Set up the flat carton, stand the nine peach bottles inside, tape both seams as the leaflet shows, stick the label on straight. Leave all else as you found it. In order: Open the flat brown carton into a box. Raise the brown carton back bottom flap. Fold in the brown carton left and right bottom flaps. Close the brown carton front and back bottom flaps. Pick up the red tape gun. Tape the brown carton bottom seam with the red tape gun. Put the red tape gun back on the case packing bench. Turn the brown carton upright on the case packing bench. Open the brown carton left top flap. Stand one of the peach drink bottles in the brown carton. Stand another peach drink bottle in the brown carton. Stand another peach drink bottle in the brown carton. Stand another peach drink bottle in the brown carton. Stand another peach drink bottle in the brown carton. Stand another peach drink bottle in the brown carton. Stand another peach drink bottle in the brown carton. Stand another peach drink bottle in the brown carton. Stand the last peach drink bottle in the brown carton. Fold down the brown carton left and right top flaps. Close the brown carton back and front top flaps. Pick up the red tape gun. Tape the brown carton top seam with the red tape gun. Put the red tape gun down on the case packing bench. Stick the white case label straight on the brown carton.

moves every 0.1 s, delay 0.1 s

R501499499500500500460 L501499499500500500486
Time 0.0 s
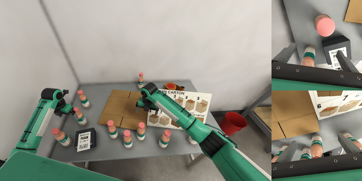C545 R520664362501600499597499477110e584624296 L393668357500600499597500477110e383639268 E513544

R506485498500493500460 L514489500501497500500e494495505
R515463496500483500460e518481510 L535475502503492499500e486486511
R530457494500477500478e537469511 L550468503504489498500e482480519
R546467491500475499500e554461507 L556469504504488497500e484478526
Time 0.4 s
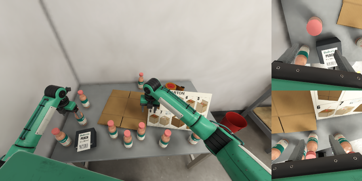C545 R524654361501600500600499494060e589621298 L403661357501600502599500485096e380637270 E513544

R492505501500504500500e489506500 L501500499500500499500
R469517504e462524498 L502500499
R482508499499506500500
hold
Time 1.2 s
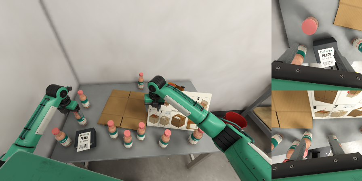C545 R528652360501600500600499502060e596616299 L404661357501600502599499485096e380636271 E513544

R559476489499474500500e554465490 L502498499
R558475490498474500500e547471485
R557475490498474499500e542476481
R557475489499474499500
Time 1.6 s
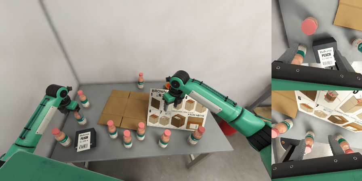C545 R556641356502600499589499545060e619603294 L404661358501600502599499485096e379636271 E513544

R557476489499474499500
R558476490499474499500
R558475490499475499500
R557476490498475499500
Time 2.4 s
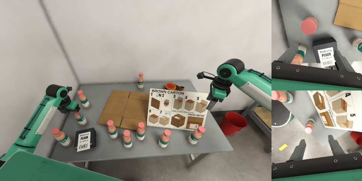C545 R599623349504600498541500591060e646586273 L403661358501600502599499485096e379636271 E513544

hold
hold
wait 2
R500499498
R500499498
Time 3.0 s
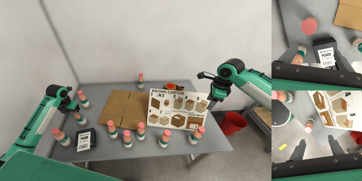C545 R599623349505600498542500591060e646585273 L403661358501600502599499485096e379636271 E513544

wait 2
L501499499
L504499501
L509497504501499499500e501500507
L515496507502499498500e501499510
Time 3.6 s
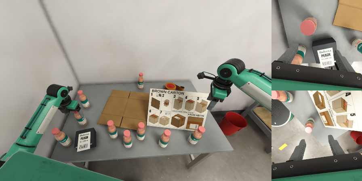C545 R599623349505600498542500591060e646585273 L404661358501600502599499485096e379636272 E513544

L521494509502499498500e504499513
L527492512503499497500e506499517
L534491514504499496500e507499520
L540489515504499495500e508498523
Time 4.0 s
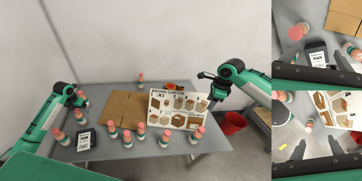C545 R599623349505600498542500591060e646585273 L415659363505600506599496487096e381635277 E513544

L544486515504499494500e509496526
L548483515504498494500e509495528
L553481514504498494500e510493531
L556479512504498493500e511491532
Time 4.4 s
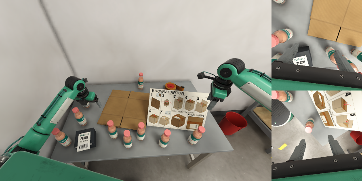C545 R599622349505600498542500591060e646585273 L435652370512599512599489489096e384634287 E513544

L559477510504498492500e512489533
L560476507503498492500e513486535
L560475503502498493500e513483536
L559474499502498493500e513480535
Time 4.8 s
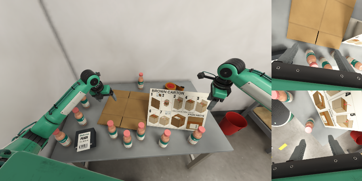C545 R599622348505600498542500591060e646585273 L461643375522596517598480492096e389629302 E513544

L557475495501498493500e512477535
L554476491500497494500e512475534
L550478488499496495500e512472534
L546480485499496495500e511469532
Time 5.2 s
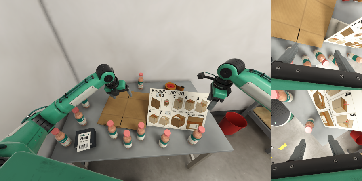C545 R599623348505600498542500591060e646585272 L485633372528594520596472496096e394619317 E513544

L540483483498496496500e511467529
L534486482497495498500e510465527
L528489482497494499500e509464525
L523492482497493499500e508464522
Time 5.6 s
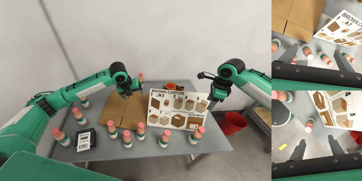C545 R599623348505600498542500591060e646585272 L500627366530593519595469503096e399604330 E513544

L517495483496492500500e508461520
L511497484496491501500e506461517
L505499486497491502500e506462514
L501500489497491502500e505464511
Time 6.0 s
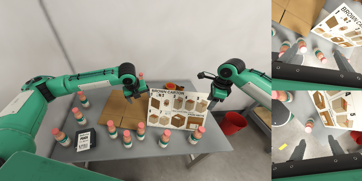C545 R599623348505600498542500591060e646585272 L508625359526595519594471519096e402587339 E513544

L498501491497490502500e505465509
L495502492497490503500e504468507
L492502494498490503500e504470505
Re500497501 L491501496498490502500e502472503
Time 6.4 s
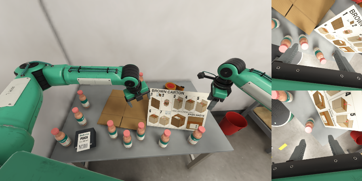C545 R599622348505600498542500591060e646585272 L507626356520596518591475532096e403571343 E513544

L491501497498490502500e501475502
L490501498499491502500e502479502
Re498500503 L491501498499493502500e502482501
L492500499499494502500e501485500
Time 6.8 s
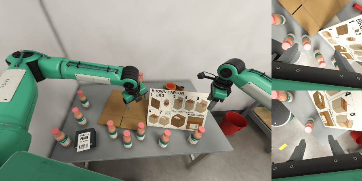C545 R599623348505600498542500591060e646585272 L503627355513597519585479548096e404561344 E513544

Re499502501 L493500499500495502500e502489500
L495499499500496501500e500492500
L497499499e500494500
hold
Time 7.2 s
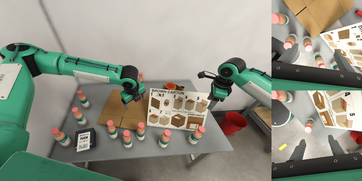C545 R599622348505600498542500591060e646584272 L501627355510598520582481553096e404554344 E513544

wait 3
L499499499
hold
L498498498
hold
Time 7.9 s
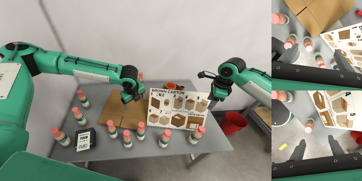C545 R599622348505600498542500591060e646584272 L500626355510598519582481554096e404553344 E513544

hold
hold
B501499502
B504496509
B509491520
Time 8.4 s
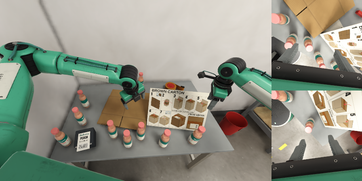C545 R599622348505600498542500591060e646584273 L500626355510598519582481554096e403553343 E513544

B514487532
B518483542
B522479551
B526475560
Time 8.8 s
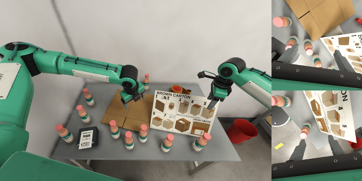C545 R599622349505600498542500591060e646584273 L500626355510598519582481553096e404553344 E513544

B529473566
B532471572
B533470575
B534469577
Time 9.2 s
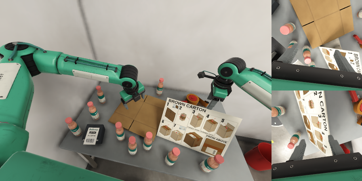C545 R599622349505600498542500591060e646584273 L500626355510598520582481554096e403553344 E513544

B534469576
B533470574
B532472572
B529474565
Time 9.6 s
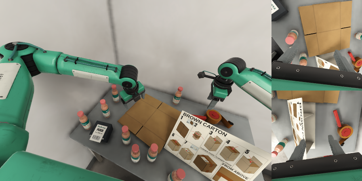C545 R599622348505600498542500591060e646584273 L500626355510598519582481554096e403553343 E513544

B526476558
B522479551
B518483542
B513487531
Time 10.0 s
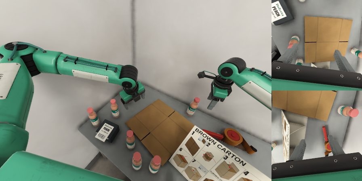C545 R599622348505600498542500591060e646584275 L500626355510598519582481554096e402553342 E513544

B508492520
B504497508
hold
hold
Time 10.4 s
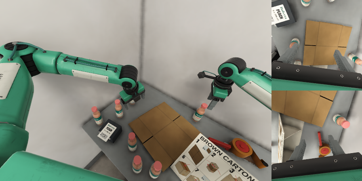C545 R599622348505600498542500591060e646584272 L500626355510598519582481554096e403553343 E513544

hold
hold
hold
R500503499e499505502 L499504499e501505500
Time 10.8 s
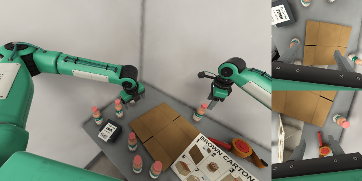C545 R599622348505600498542500591060e646584273 L500626355510598519582481553096e404553344 E513544

R499511498e499513502 L499511499e501513500
R499518499e498520502 L499518499e501521500
R499523500e498522502 L500523499e501523501
R499525499e499523501 L500525499e501524501
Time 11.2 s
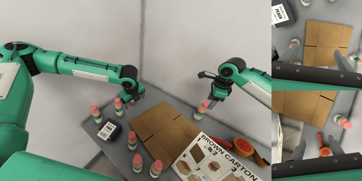C545 R599622348505600498542500591060e646584273 L500626355510598519582481553096e403553344 E513544

R500523498e499523501 L499523499e501524501
R500517499e499520502 L499517499e500520500
R499509499e499515503 L499509499e500514500
hold
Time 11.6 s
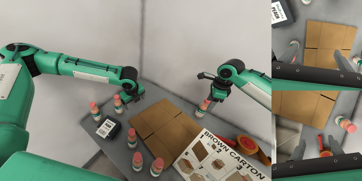C545 R599623348505600498542500591060e646586272 L500628355510598519582481554096e403555343 E513544

hold
hold
hold
hold
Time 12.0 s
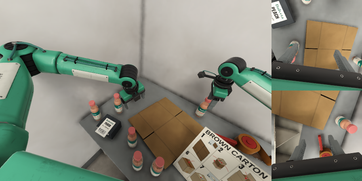C545 R599621348505600498542500591060e646584273 L500626355510598519582481553096e403553343 E513544

E491505
E468519
E440536
E420548
E421548
